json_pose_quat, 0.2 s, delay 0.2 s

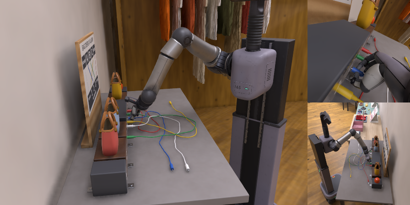R 447 -423 33, 34 -31 -89, -67 -75 0, 1, tips 13 28 90, 15 47 92, 5 38 53, -9 37 47. Base. Camera 1209 509 562, -66 -66 -35, -70 72 -4
{"arm": {"position": [0.447, -0.423, 0.033], "rotation": [0.086, 0.907, -0.346, 0.222], "gripper": 0.001, "thumb": [0.013, 0.028, 0.090], "index": [0.015, 0.047, 0.092], "middle": [0.005, 0.038, 0.053], "ring": [-0.009, 0.037, 0.047]}, "base": [0.000, 0.000, 0.000]}

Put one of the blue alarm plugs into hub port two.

{"arm": {"position": [0.444, -0.420, 0.033], "rotation": [0.085, 0.908, -0.346, 0.222], "gripper": 0.004, "thumb": [0.013, 0.025, 0.090], "index": [0.015, 0.049, 0.092]}}
